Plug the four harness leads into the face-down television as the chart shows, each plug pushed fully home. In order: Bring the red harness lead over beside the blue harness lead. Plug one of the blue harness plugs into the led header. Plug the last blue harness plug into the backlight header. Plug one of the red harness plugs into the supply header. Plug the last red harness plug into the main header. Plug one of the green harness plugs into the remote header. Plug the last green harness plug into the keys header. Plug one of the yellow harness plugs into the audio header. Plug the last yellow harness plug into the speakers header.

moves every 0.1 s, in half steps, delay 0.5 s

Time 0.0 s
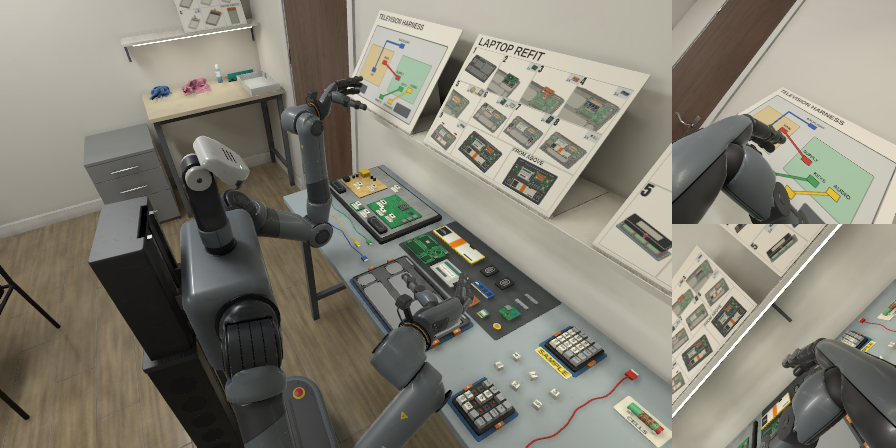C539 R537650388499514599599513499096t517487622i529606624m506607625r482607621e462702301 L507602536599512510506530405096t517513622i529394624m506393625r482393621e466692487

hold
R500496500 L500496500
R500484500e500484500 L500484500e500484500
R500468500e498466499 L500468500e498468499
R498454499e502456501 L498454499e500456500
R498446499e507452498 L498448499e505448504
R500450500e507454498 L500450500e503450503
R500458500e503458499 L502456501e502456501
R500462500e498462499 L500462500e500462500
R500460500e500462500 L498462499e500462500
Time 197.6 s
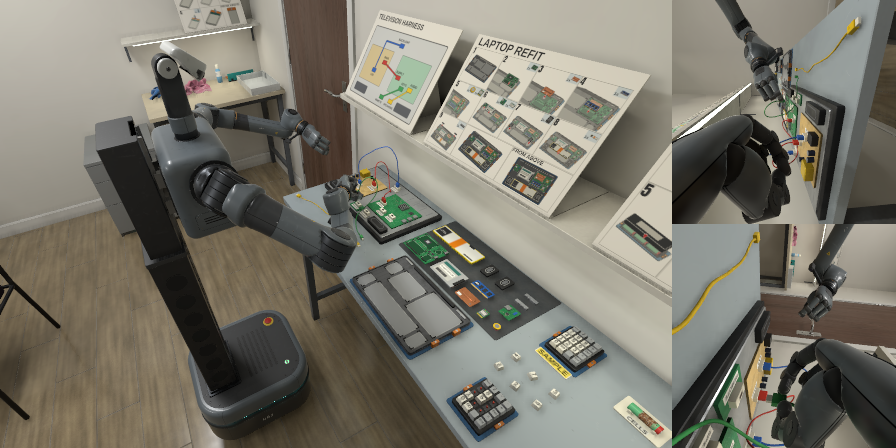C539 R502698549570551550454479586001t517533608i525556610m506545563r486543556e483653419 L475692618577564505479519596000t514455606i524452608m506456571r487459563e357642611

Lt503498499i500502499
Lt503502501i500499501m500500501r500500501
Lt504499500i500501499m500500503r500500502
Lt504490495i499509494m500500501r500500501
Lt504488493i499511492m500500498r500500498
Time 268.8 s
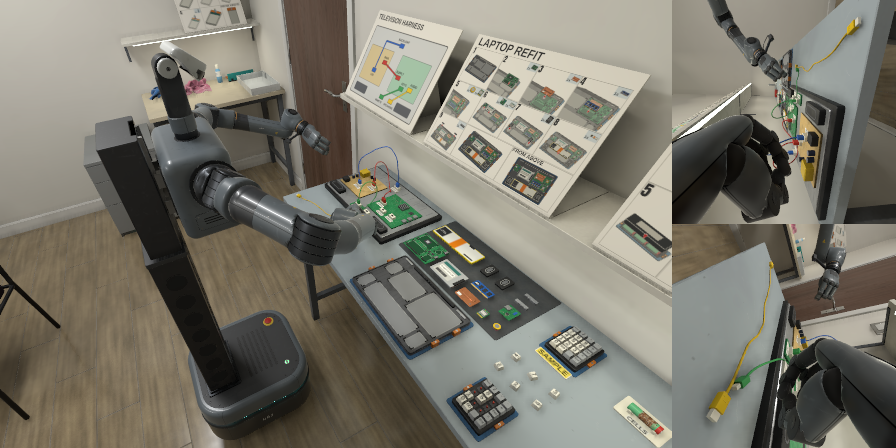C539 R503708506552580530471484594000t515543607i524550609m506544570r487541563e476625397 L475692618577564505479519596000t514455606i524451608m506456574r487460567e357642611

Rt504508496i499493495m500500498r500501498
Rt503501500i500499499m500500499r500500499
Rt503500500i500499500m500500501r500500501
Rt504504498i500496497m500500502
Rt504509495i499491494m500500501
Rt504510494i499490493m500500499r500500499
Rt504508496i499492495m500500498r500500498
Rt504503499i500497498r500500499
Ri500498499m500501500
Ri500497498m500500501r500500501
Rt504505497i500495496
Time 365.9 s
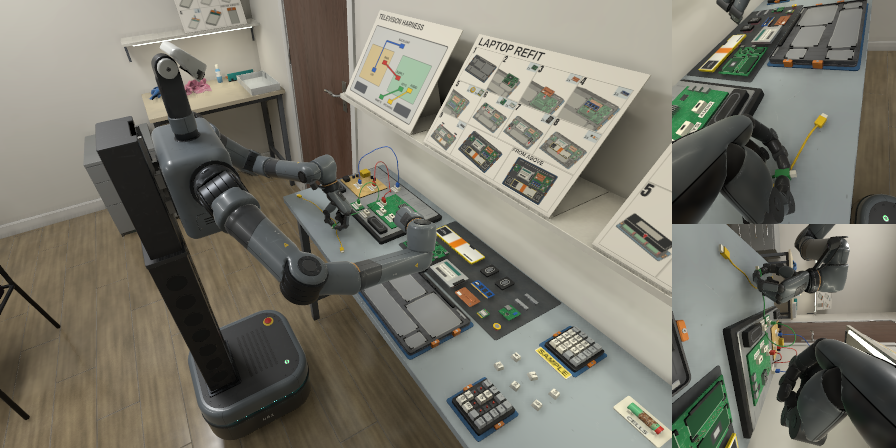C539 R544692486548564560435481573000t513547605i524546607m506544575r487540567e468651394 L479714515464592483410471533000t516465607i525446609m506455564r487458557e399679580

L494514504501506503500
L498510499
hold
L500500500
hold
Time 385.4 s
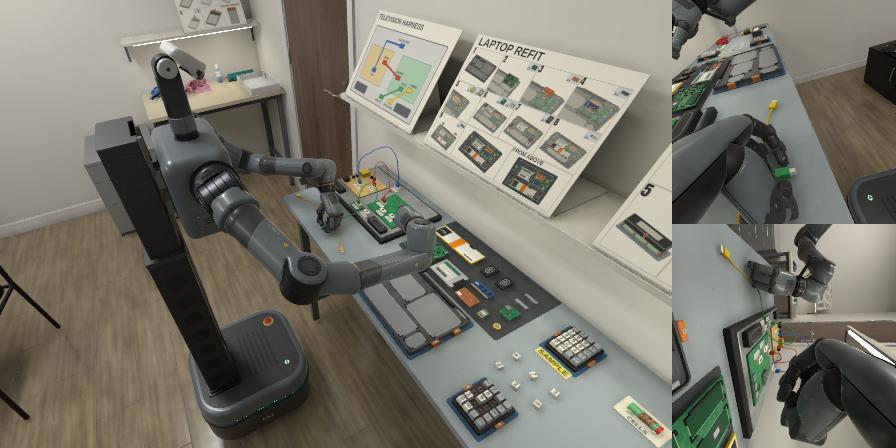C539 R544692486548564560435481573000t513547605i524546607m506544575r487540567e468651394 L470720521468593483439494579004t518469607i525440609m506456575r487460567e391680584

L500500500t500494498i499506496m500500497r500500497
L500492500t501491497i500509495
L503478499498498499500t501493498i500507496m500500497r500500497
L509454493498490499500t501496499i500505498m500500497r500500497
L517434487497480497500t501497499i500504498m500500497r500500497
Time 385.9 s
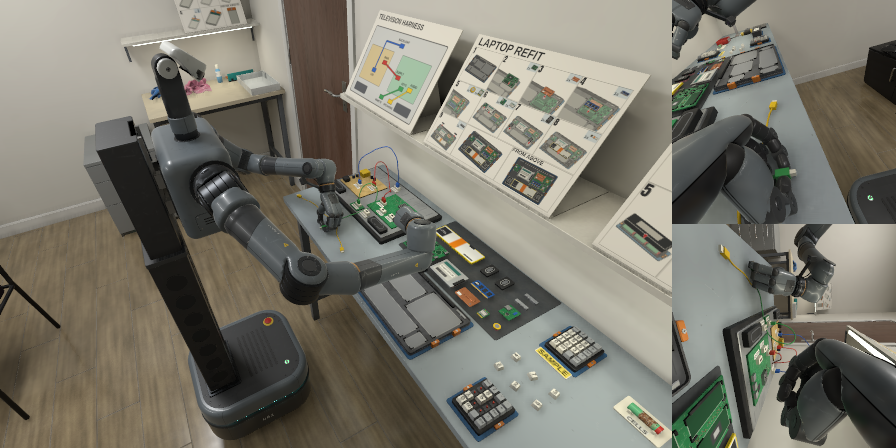C539 R544692486548564560435481573000t513547605i524546607m506544575r487540567e468651394 L470720521468593482439494579000t518467607i525445609m506456575r487460567e391680584

L524426481496474494500m500500497r500500497
L528430476496470494500m500500497r500500497
L531442471496468494500i500505497m500500497
L537456466494466492500t501495498m500500497r500499498
L541476461494466492500i500506496m500500497r500499498
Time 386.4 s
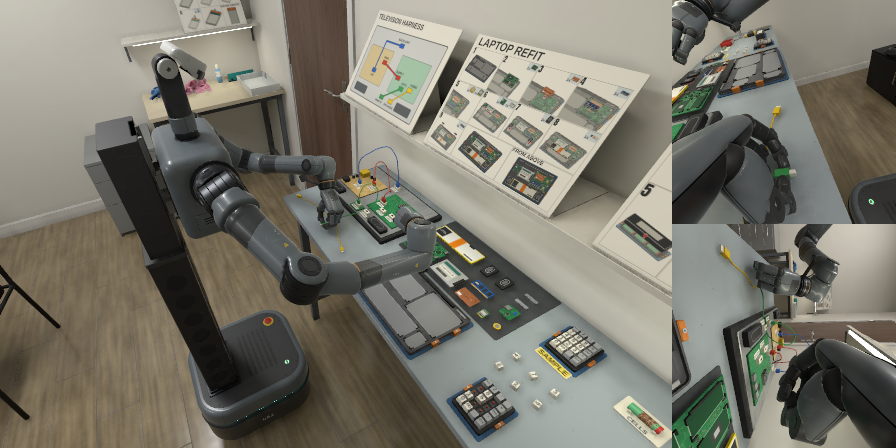C539 R544692486548564560435481573000t513547605i524546607m506544575r487540567e468651394 L471715521469593481436495577000t517466607i525446609m506456571r487460563e391680585

L542492460494466492500t501493497i499507496m500499498
L542500458494466492500i499508495m500499498r500499499
L545502456494466492500t501492497i499509495r500499499
L546504455496464492500r500499499
L543508456496464492500t501491496
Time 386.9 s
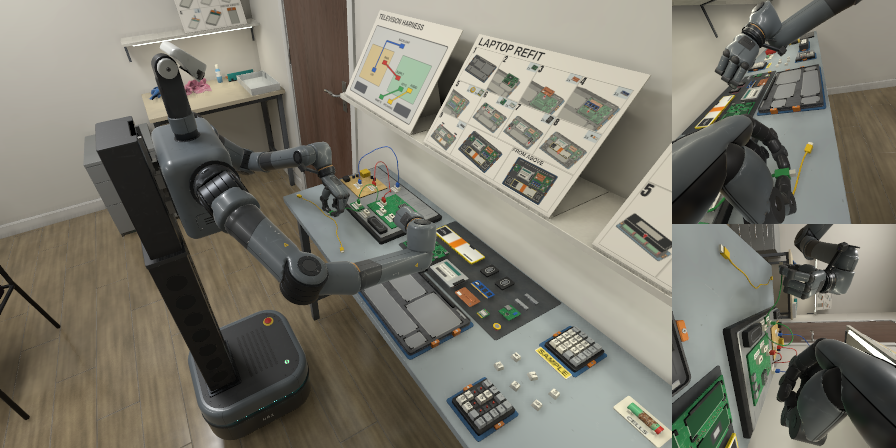C539 R544692486548564560435481573000t513547605i524546607m506544575r487540567e468651394 L480698513482593470417502556000t517466607i525446609m506456566r487459559e394680582

L542518458494466492500t502491496e509516450
L539530461496466492500e509508467
L528550468496468492500e507504481
L520566473496472492500e501504492
L511570481498480495500e495506490
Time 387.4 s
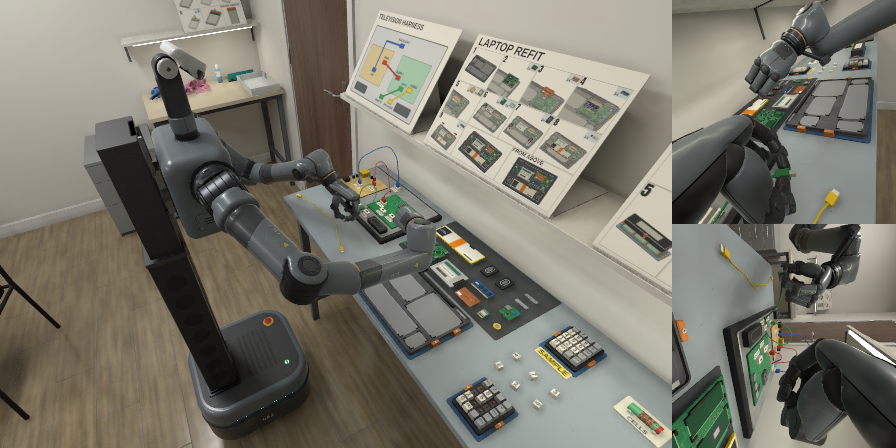C539 R544692486548564560435481573000t513547605i524546607m506544575r487540567e468651394 L493697501499592462404510525000t517466607i525446609m506455563r486458557e397686571

L507562487497486497500e488512481
L502544494499492497500t502492497
L500524500t501495498i499505497
L500512500t501496498
Lm500500501
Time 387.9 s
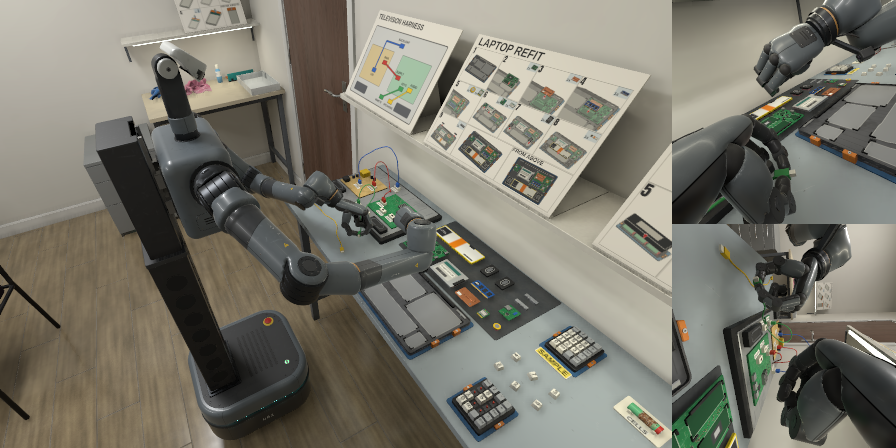C539 R544692486548564560435481573000t513547605i524546607m506544575r487540567e468651394 L503707491517590460401516495000t517466607i525446609m506455563r486457557e400688563

hold
hold
hold
hold
hold
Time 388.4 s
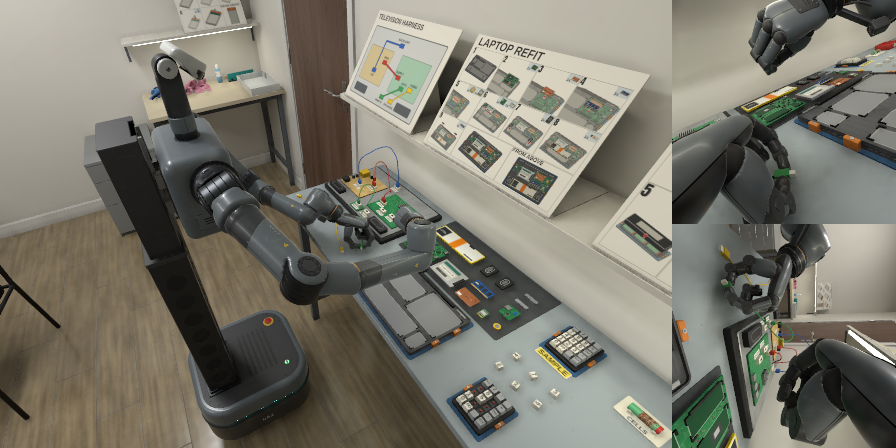C539 R544692486548564560435481573000t513547605i524546607m506544575r487540567e468651394 L505717490521590461402518488000t517466607i525446609m506455563r486457557e398690559

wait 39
Lt502496499r500500501
hold
hold
hold
hold
hold
hold
hold
hold
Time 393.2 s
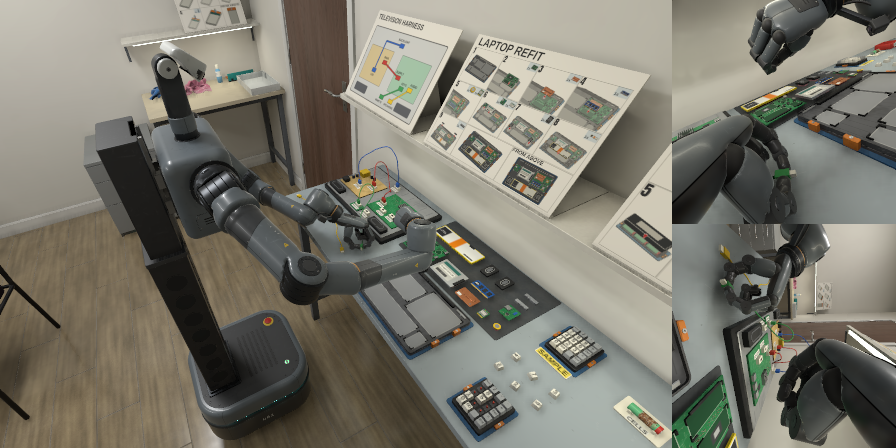C539 R544692486548564560435481573000t513547605i524546607m506544575r487540567e468651394 L505717490521590461402518488000t517466607i525446609m506455564r486457557e398690559

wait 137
Lt500495498
hold
hold
hold
hold
hold
hold
hold
hold
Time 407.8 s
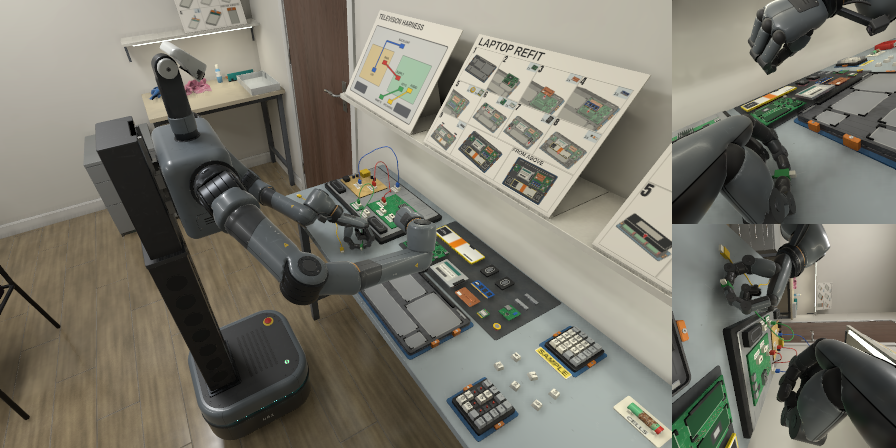C539 R544692486548564560435481573000t513547605i524546607m506544575r487540567e468651394 L505717490521590461402518488000t517466607i525446609m506455564r486457557e398690559

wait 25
Lt502495498
hold
hold
hold
hold
hold
hold
hold
hold
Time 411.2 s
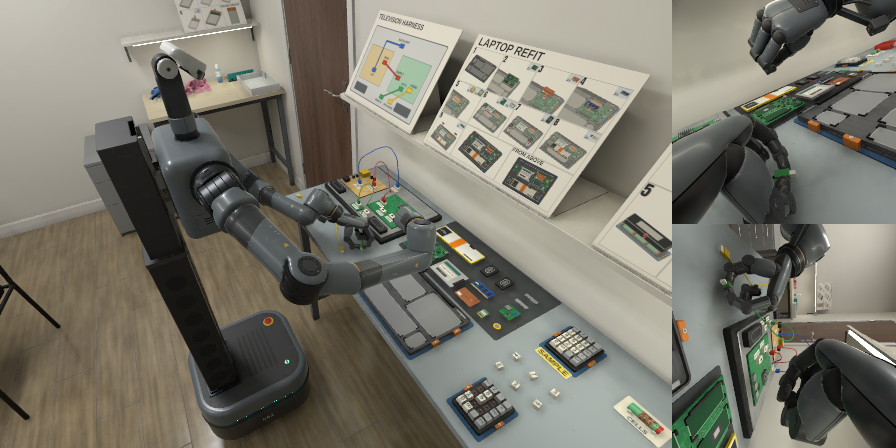C539 R544692486548564560435481573000t513547605i524546607m506544575r487540567e468651394 L505717490521590461402518488000t517466607i525446609m506455564r486457557e398690559

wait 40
L499488502500498500500
L501476503499496497500
L504460501499494496500e507494505
L506446500501490492500e520484515
L508440496500488487500e518488508
L510442491499490485500
L511452474500490483500t502495498
L510468459500490483500
L508486452501494485500t502494498r500500499
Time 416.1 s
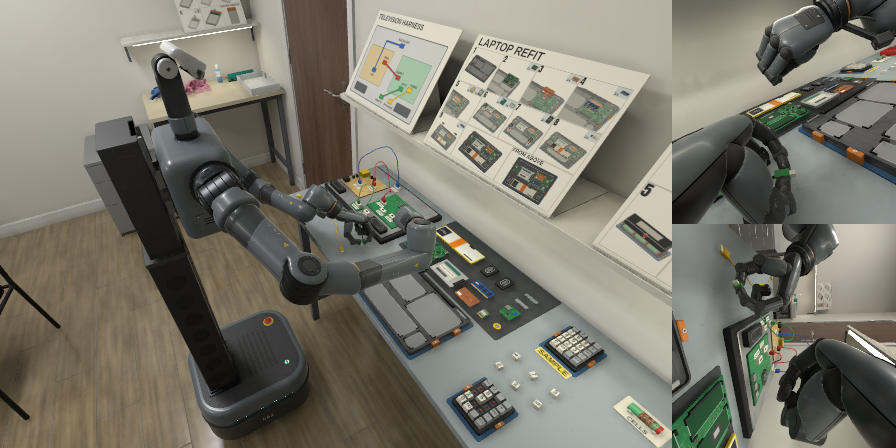C539 R544691486548564560435481573000t513547605i524546607m506544575r487540567e468651394 L505710490525589462403520484000t517466607i525446609m506455564r486457557e398690560

L505500451500496487500t502495498
L504506453500496487500
L504508453500498489500e510498472
L504508453501498490500r500500501e521490482
L504506457501496490500e525486488
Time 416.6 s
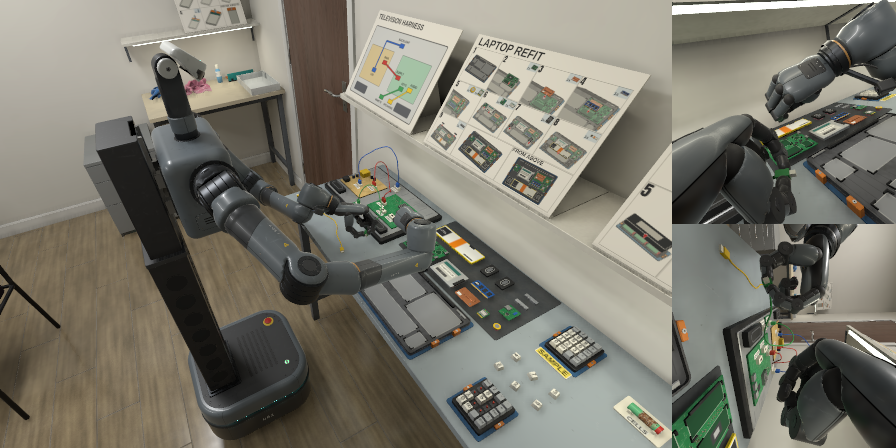C539 R544692486548564560435481573000t513547605i524546607m506544575r487540567e468651394 L509698484541584465409534475000t517466607i525446609m506455564r486457557e402689555

L503506467499498491500e522488491
L501504479e516490497
L500502489501500498500e509494499
hold
hold
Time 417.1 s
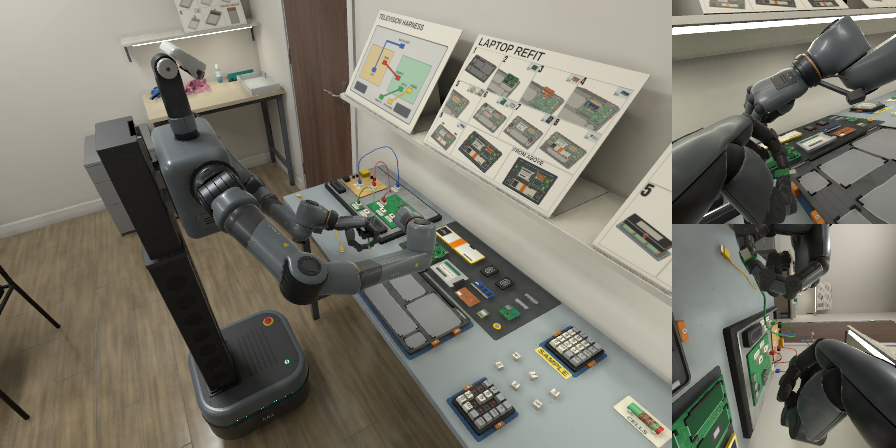C539 R544692486548564560435481573000t513547605i524546607m506544575r487540567e468651394 L510699470551579467414544473000t518466607i525446609m506455564r486457557e405689547

L500498500
hold
hold
hold
hold
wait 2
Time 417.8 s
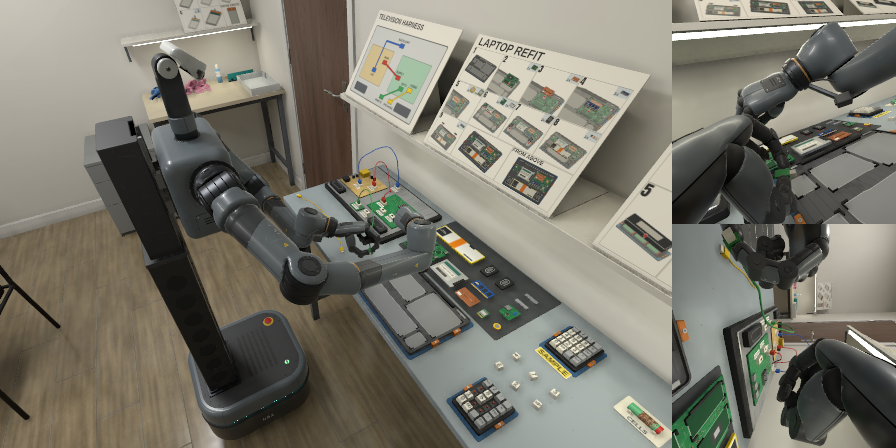C539 R544692486548564560435481573000t513547605i524546607m506544575r487540567e468651394 L511700466554578467416547472000t518466607i525446609m506455564r486457557e408687545

hold
hold
hold
hold
hold
hold
hold
hold
hold
hold
hold
hold
hold
hold
hold
hold
hold
hold
hold
hold
hold
hold
hold
hold
Lt501495498
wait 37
L492508504500502506500e507494515
L483518507499504515500e512490527
L475528510500508523500e505494529
L468536512500510532500e496498524
L466540512500510532500t500495498r500500499e493500519
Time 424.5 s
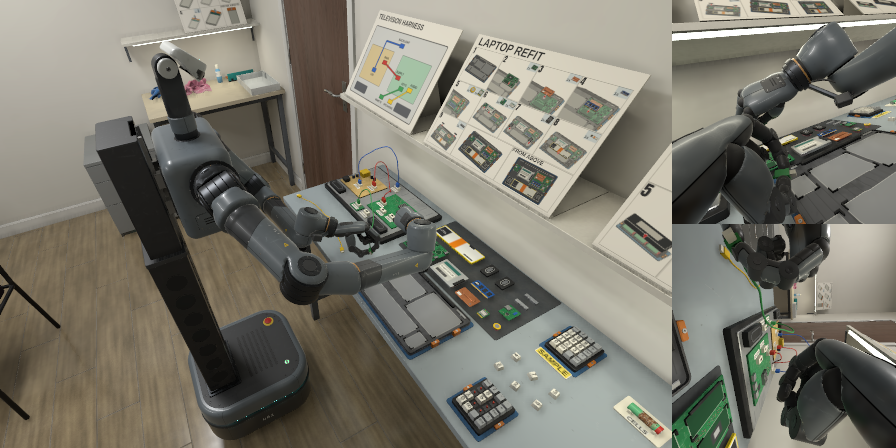C539 R544692486548564560435481573000t513547605i524546607m506544575r487540567e468651394 L511700466554578467416547472000t518466607i525446609m506455564r486457557e408687545

L471540509500510530500t500494497i499506496e497500516
L481540506500508523500t501493497i500507496e499500508
L492534504499504515500t502492497i500508495m500500499e501500503
L499528502499502508500t502495498i500505497
L500518500501502504500
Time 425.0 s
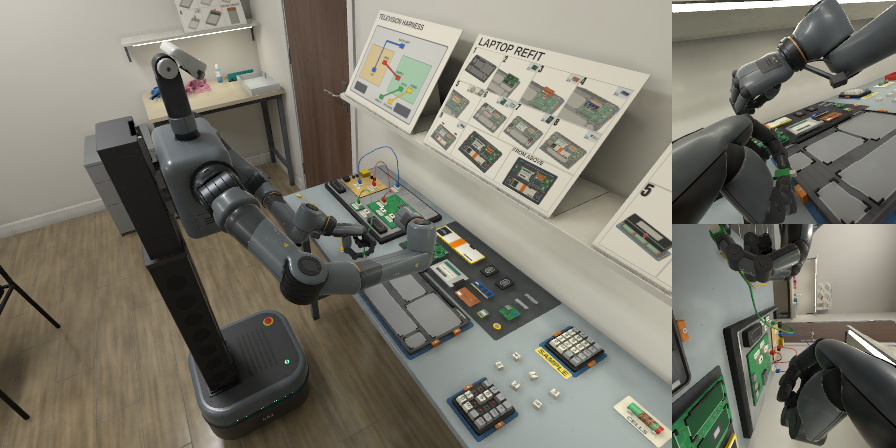C539 R544692486548564560435481573000t513547605i524546607m506544575r487540567e468651394 L505706468538585464408532477000t517466607i525446609m506455564r486457557e409685551

L498508499t501496499
Lm500500501
hold
hold
hold
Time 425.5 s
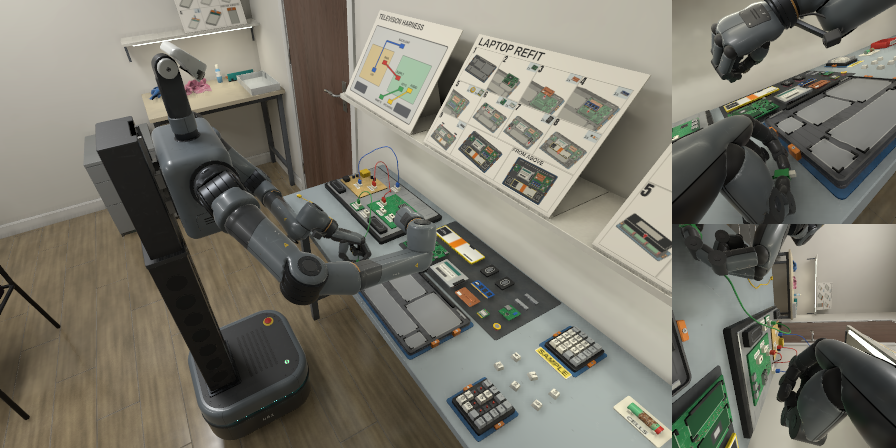C539 R544692486548564560435481573000t513547605i524546607m506544575r487540567e468651394 L500717469520590462403514482000t517466607i525446609m506455563r486457557e408686553

hold
hold
hold
hold
hold
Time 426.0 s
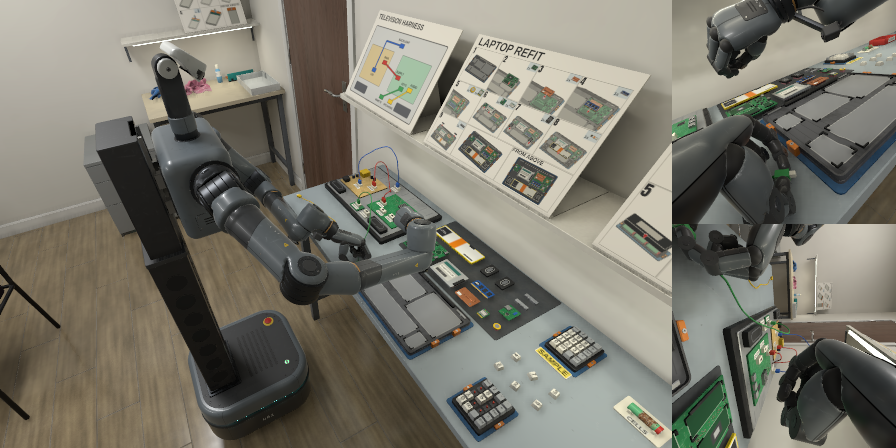C539 R544692486548564560435481573000t513547605i524546607m506544575r487540567e468651394 L500718469519591462402513483000t517466607i525446609m506455564r486457557e408686553

hold
hold
hold
Lt501497499i500503499
Lt500499500i500501500
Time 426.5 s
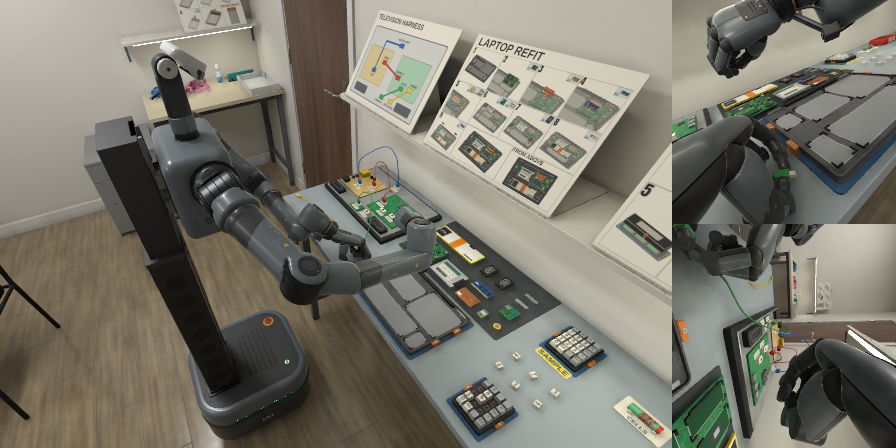C539 R544692486548564560435481573000t513547605i524546607m506544575r487540567e468651394 L500718469519591462402513483000t516466607i525446609m506455564r486457557e408686553

Lt500501500i500499500
Lt500502500i500498500
Lt500502499i500498499
Lt500503500i500497500
Lt501506500i501491500m500501503r500501502
Lt501505500i501492500m500500506r500501505
Lt501502500m500500506r500501505
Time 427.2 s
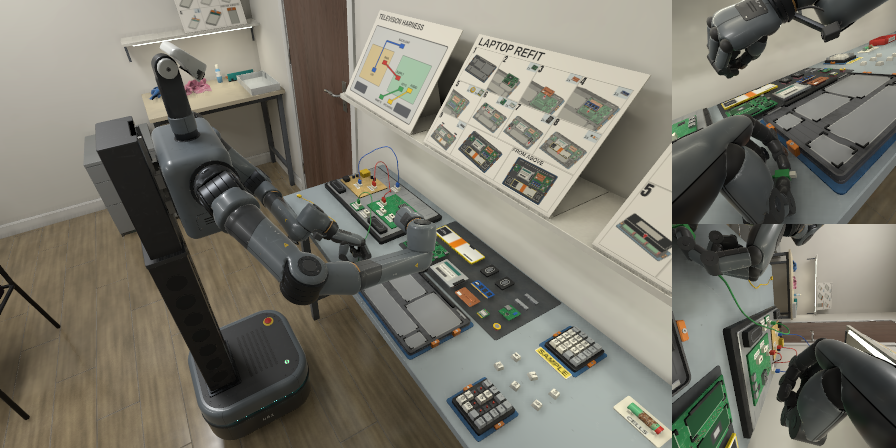C539 R544692486548564560435481573000t513547605i524546607m506544575r487540567e468651394 L500718469519591462402513483000t516467608i525446610m506455564r486457557e408686553

Lt500499500m500500506r500501506
L500498500m500501505r500501505
L500490500r500501504
L501480504499500504500
L502472513495500509500
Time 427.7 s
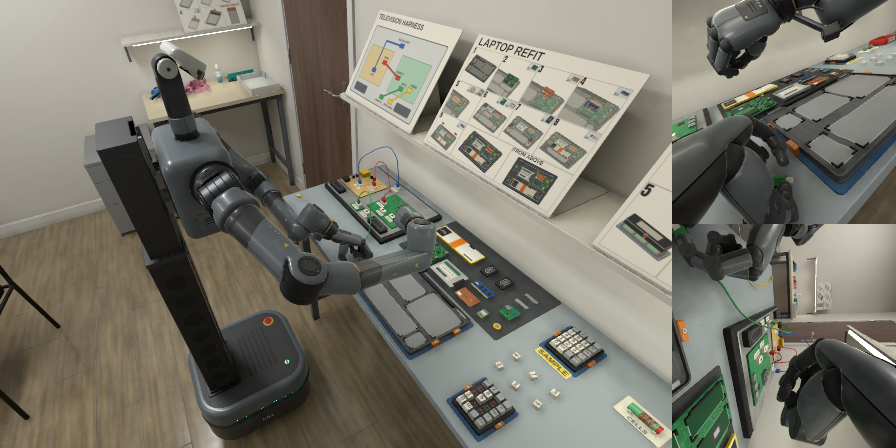C539 R544692486548564560435481573000t513547605i524546607m506544575r487540567e468651394 L500718469519591462402513483010t517473607i525437609m506456567r487458559e408686553

L502472524491502514500
L502482537485502518500
L503490541484502522500
L501496534487502519500
L501496522491500514500
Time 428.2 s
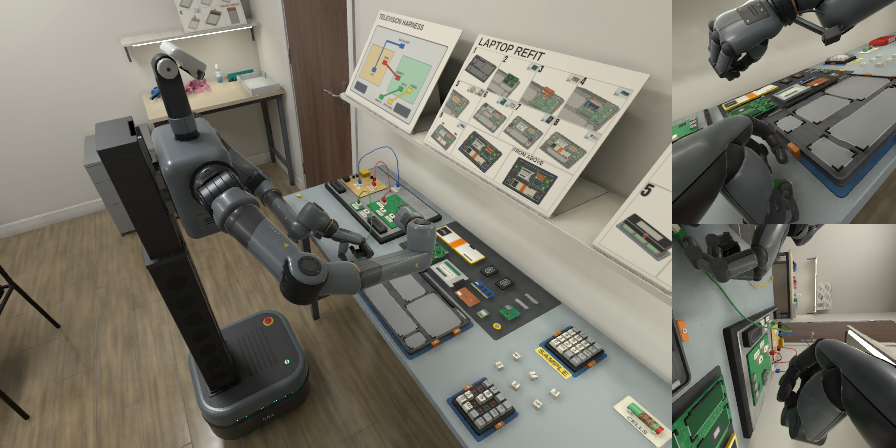C539 R544692486548564560435481573000t513547605i524546607m506544575r487540567e468651394 L500716470518591462402512483009t517472607i526435609m506457574r487460566e409685553

L501498509495500507500
hold
hold
hold
hold
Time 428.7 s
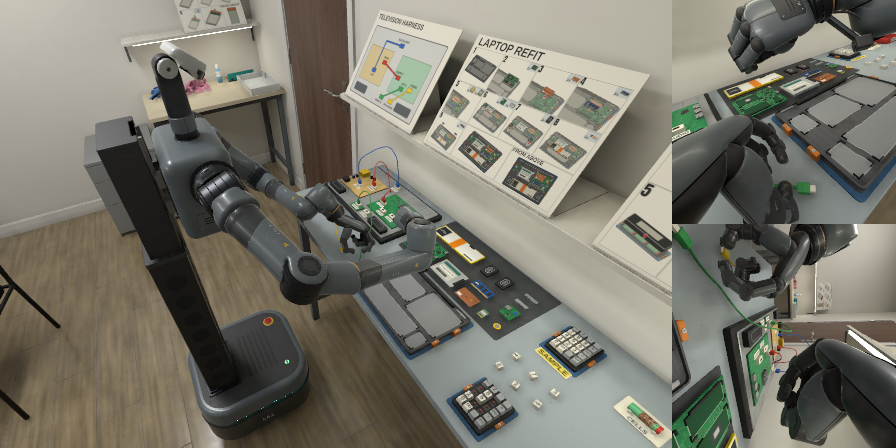C539 R544692486548564560435481573000t513547605i524546607m506544575r487540567e468651394 L500711478503587451401494484009t517472607i526435609m506457574r487460566e409684560

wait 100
L498504495500506500500
L498510487500514500500
L497516478500522500500
L497520473500526500500e518484502
L497526478500520500500e515488501
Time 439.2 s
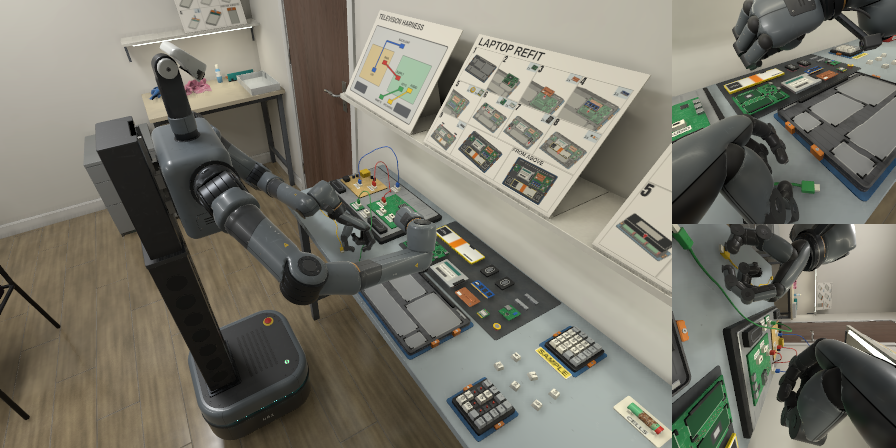C539 R544692486548564560435481573000t513547605i524546607m506544575r487540567e468651394 L500711479500586449402491484009t517472607i526435609m506457574r487460566e409683560

L499530485500514500500
L498526493
L499518497
L500512500
L499506502
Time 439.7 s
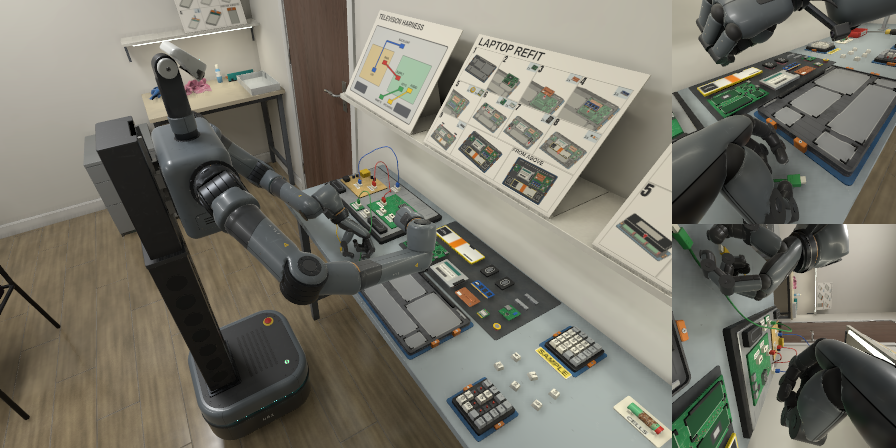C539 R544692486548564560435481573000t513547605i524546607m506544575r487540567e468651394 L499715474492586450400491501009t517472607i526435609m506457574r487460566e412681561

L499506502
hold
L499506502499500502500r500499501
hold
hold
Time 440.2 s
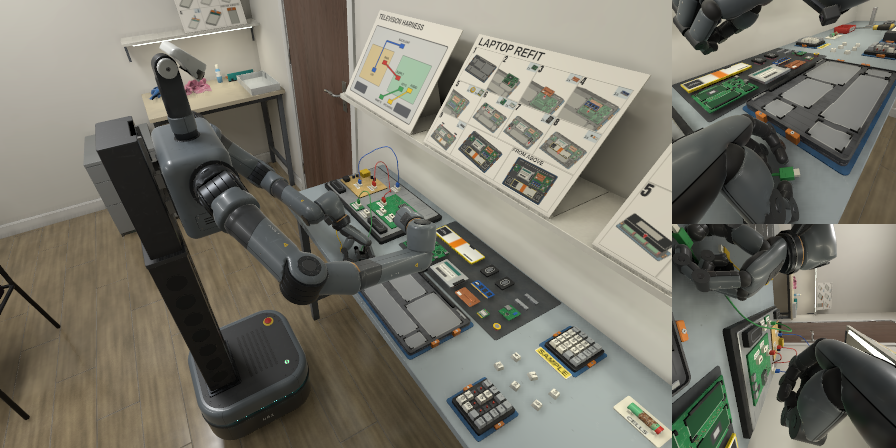C539 R544691486548564560435481573000t513547605i524546607m506544575r487540567e468651394 L499720472490586451401491505009t517472607i526435609m506457574r487460566e412681559

hold
hold
hold
Lr500500502
hold
hold
Lr500499501
hold
hold
Lr500499501
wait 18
Lr500499502
hold
hold
Lr500499501
hold
hold
hold
hold
hold
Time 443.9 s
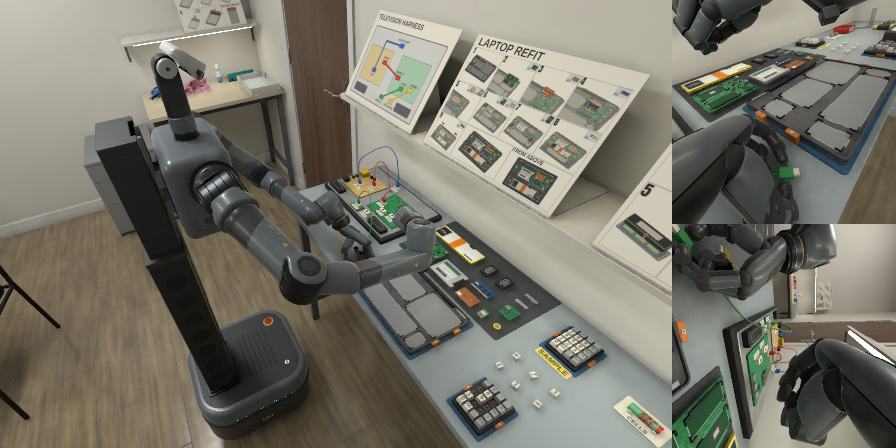C539 R544691486548564560435481573000t513547605i524546607m506544575r487540567e468651394 L499720472490586451401491506009t517472607i526435609m506457574r487459567e412681560

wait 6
Lr500500501
Lr500500501
Lr500500501
Lr500499500
Lr500499500
hold
Lr500500501
hold
hold
hold
hold
hold
Lr500501500
hold
hold
Lr500499500
Lr500499500
hold
hold
hold
Lt500501501
hold
hold
hold
hold
L497504501t500496500i499505500
L497502501
L499500502t500496500i499505500
Li500505500
L500498500i499505500
L500492500500500500500t500502500i500501499
L501476503504504495500t501492496i499509494m500500499r500500498
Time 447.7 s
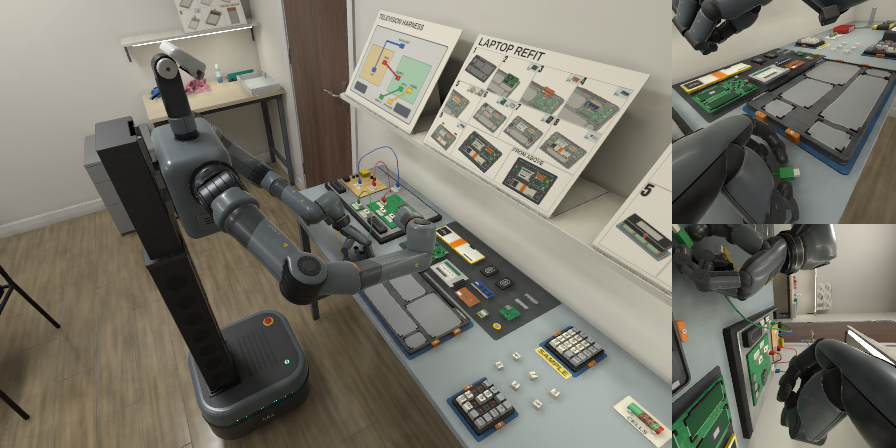C539 R544692486548564560435481573000t513547605i524546607m506544575r487540567e468651394 L499720472490586451401491506008t517471608i525437609m506457574r487460567e412681560

L502462507510508489500t503483492i499515490m500500497r500500497
L504452514519510483500t502486493i499513492r500500497
L503450520524512481500t502490496i499510495m500500497r500500497
L507458530524514479500m500500497r500500497
L508470539524514479500i499510494m500500497r500500497
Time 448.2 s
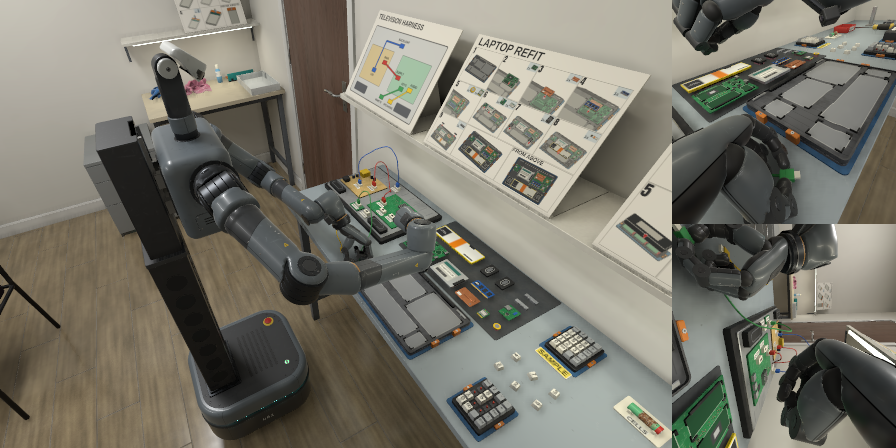C539 R544692486548564560435481573000t513547605i524546607m506544575r487540567e468651394 L499719473489587451401491506003t517469608i525443609m506457574r487460567e413680560

L509478548524514479500m500500497r500500497e505474540
L510480550523514476500e503474541
L511482548523512476500m500500497r500499497
L509482548524512479500
L508482549524514479500
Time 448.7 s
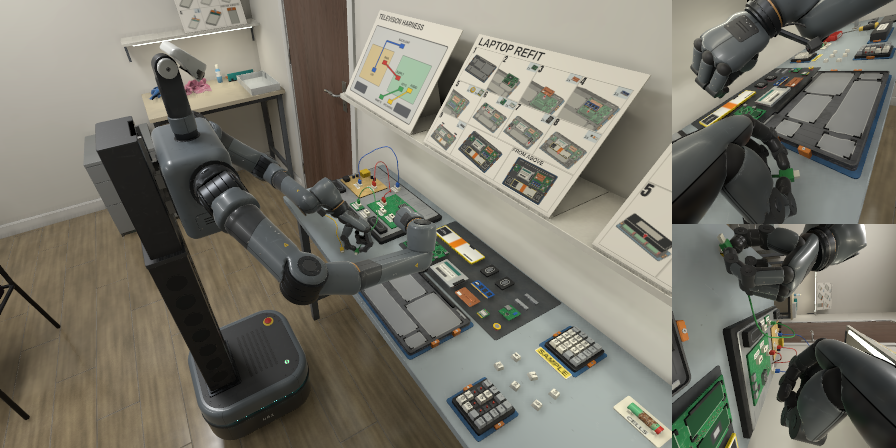C539 R544692486548564560435481573000t513547605i524546607m506544575r487540567e468651394 L500708478499594467401505515001t517467607i525444609m506456570r487460562e416676565

L510482550525514477500m500499498r500499499
L509484552525512477500
L509484552524512479500
L509482552524514479500
L509482552524514479500
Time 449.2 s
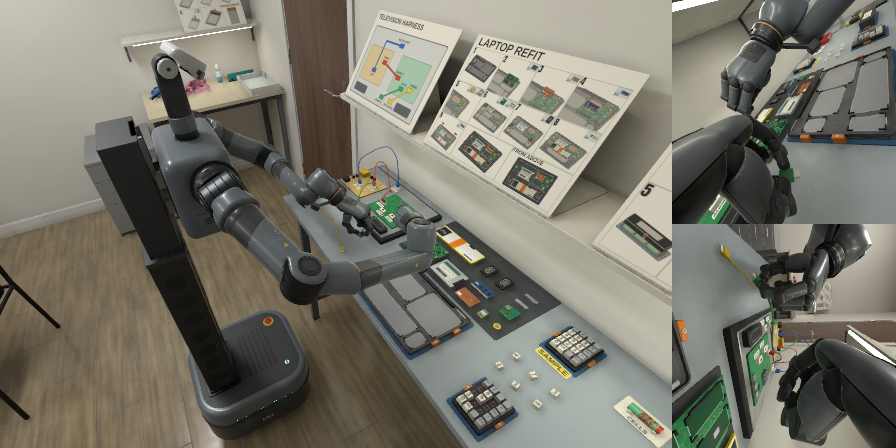C539 R544692486548564560435481573000t513547605i524546607m506544575r487540567e468651394 L504702492518598489407520530001t517467608i525444609m506456566r487459558e416669576

L511484555526514480500e486472535
L513488553526514481500e486470533
L520490552526514481500e486476527
L525492549526514480500e488480521
L532498547524516481500
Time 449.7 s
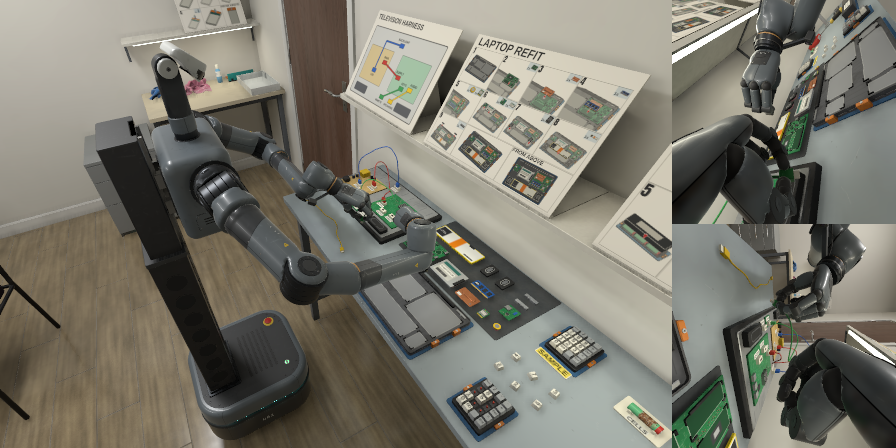C539 R544692486548564560435481573000t513547605i524546607m506544575r487540567e468651394 L507697507538592508418530548001t517467608i525444609m506455564r487458557e412664586

L538500543524516481500
L540504542524516479500t502489495i499511493
L540508537524516479500t502487494i499513492
L534518529524514481500t503485493i499515490
L527528520521512482500t503483491i499516488
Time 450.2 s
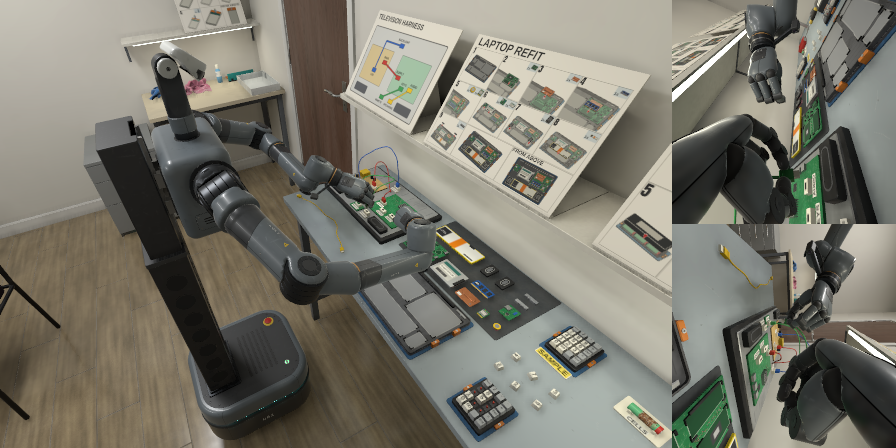C539 R544692486548564560435481573000t513547605i524546607m506544575r487540567e468651394 L513693522557579523431530566001t517467608i525444609m506455564r487458557e408657594

L517528512516510484500t504481489i499518486
L507522505510506491500t504479488i499520485
L501510503504502495500t504480489i499518486r500499499
L500502500t503485492i499515489m500499499
Lt502489495i499511493m500499498r500499498
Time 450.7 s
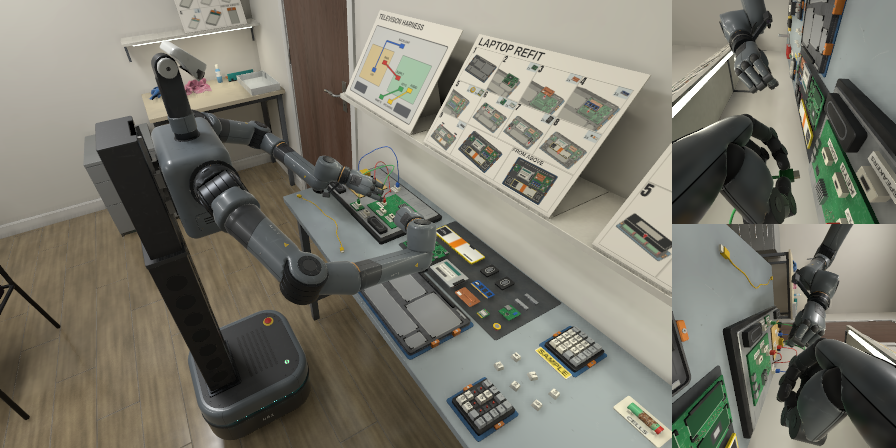C539 R544692486548564560435481573000t513547605i524546607m506544575r487540567e468651394 L524695533576558530449523583001t517467608i525444609m506455564r487458557e407660593

Lt502491496i499510494r500500499
hold
Lm500500501r500500501
hold
hold
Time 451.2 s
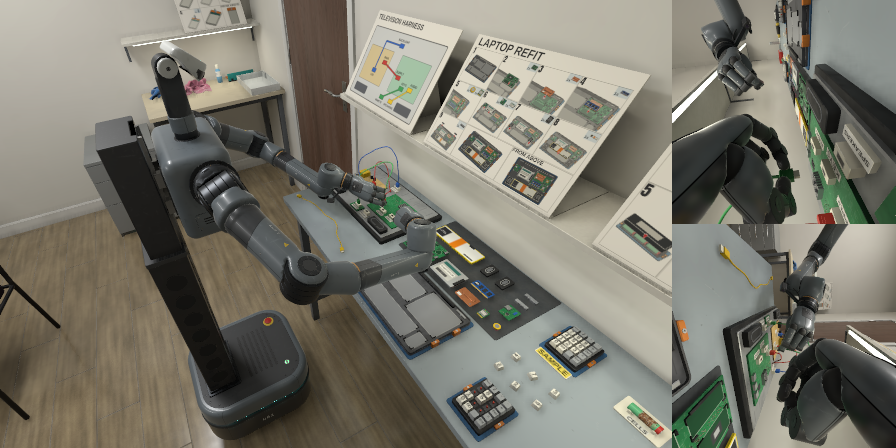C539 R544692486548564560435481573000t513547605i524546607m506544575r487540567e468651394 L526699535580551531454521586001t517467608i525444609m506455563r486457556e405665590

hold
hold
hold
hold
hold
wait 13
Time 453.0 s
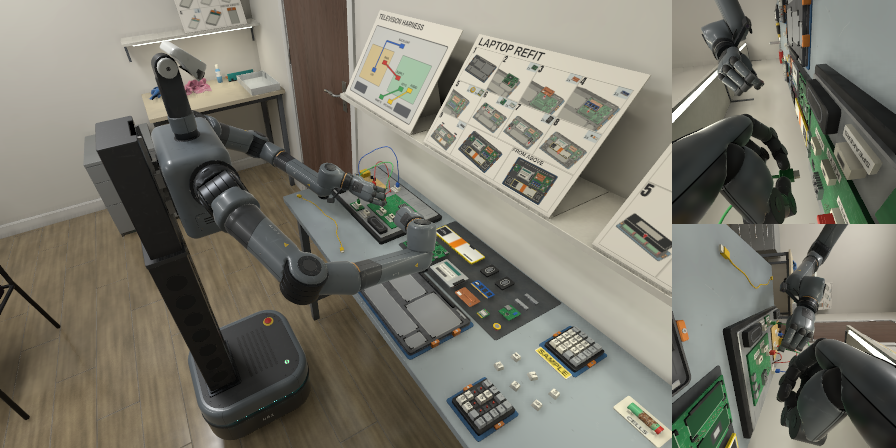C539 R544692486548564560435481573000t513547605i524546607m506544575r487540567e468651394 L526699535580551531454521586001t517467608i525444609m506454563r486457556e405665590

hold
hold
hold
hold
hold
hold
hold
hold
hold
hold
hold
hold
hold
hold
hold
hold
hold
hold
hold
hold
hold
hold
hold
hold
hold
hold
hold
hold
hold
hold
hold
hold
hold
Li499510493
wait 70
Lt501492497i499511492
hold
hold
hold
hold
hold
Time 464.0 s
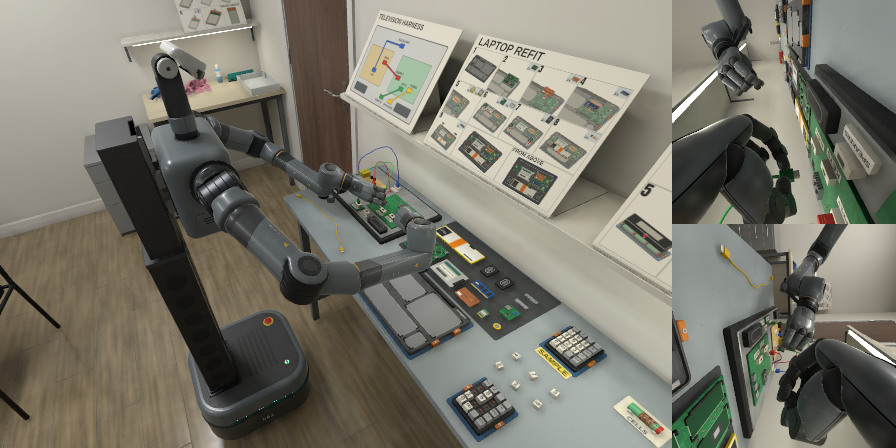C539 R544692486548564560435481573000t513547605i524546607m506544575r487540567e468651394 L526699535580551531454521586002t517467608i525444609m506454563r486457556e405665590

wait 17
Lt502491496
hold
hold
hold
hold
hold
hold
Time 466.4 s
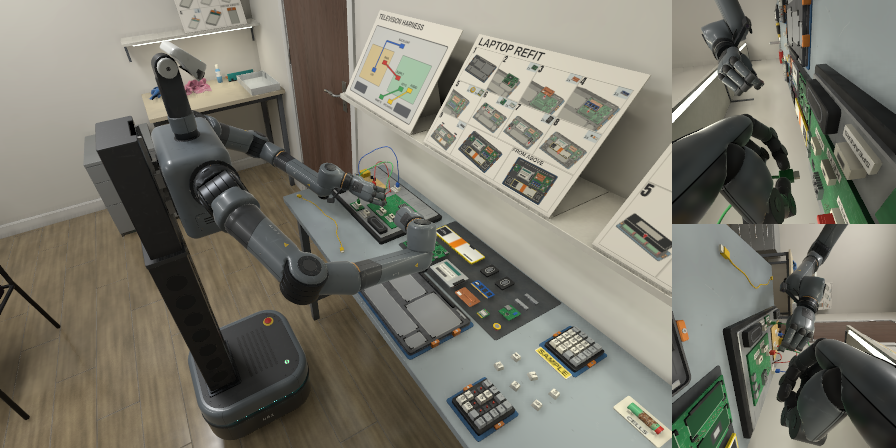C539 R544692486548564560435481573000t513547605i524546607m506544575r487540567e468651394 L526699535580551531454521586002t516468608i525444609m506454563r486457556e405665590

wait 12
L500500500
L500508500503502497500
L500520500505504493500
L500526500503504492500
L499526502502502494500
L499522502
L500518500
L500514500
L498512499
